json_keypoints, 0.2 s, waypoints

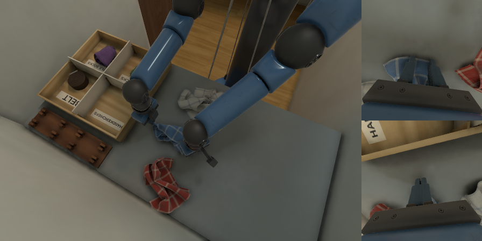R 500 -224 50, 0 0 -100, -100 0 0, 2. L 515 -13 18, 0 1 -100, 84 -54 0, 32. Base. Camera 665 47 731, -31 -22 -93, -49 87 -4
{"right": {"points": [499.2, -224.2, 170.4, 510.6, -223.7, 50.5, 488.8, -223.6, 50.4]}, "left": {"points": [515.3, -13.5, 138.3, 537.1, -27.0, 18.2, 493.4, 1.2, 18.3]}, "base": [0.0, 0.0, 0.000]}

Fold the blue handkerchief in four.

{"right": {"points": [499.4, -224.1, 170.4, 511.9, -223.7, 50.4, 487.6, -223.6, 50.3]}, "left": {"points": [517.8, -11.4, 135.9, 539.7, -24.9, 15.8, 495.9, 3.3, 16.0]}, "base": [0.0, 0.1, 0.000]}
